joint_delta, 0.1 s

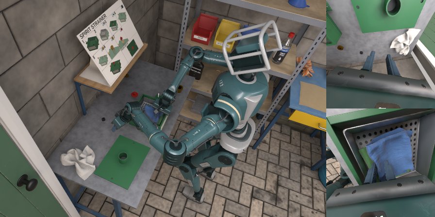R joints 91 -15 -115 78 -99 64 -2, 410 151 53, 24 4 -97, 96 16 24, 22. L joints 119 77 -123 105 75 -66 21, 494 444 194, 41 14 -90, 13 97 21, 32. Torso joints 405. Base. Camera -6 985 1228, 27 -59 -76, -86 -51 9

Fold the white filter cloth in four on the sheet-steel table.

R525509517536509516517500
